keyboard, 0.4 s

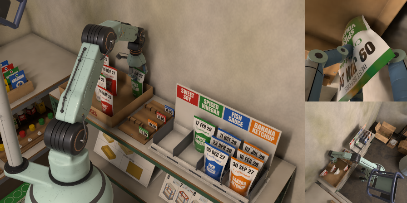R -87 1024 1419, 0 100 2, 67 -2 75, 13, tips 0 -13 147, 14 8 147, -12 8 146. Base. Camera 1146, 0 64 77, 100 1 0

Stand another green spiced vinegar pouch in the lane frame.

> d1 r53 s2 x13
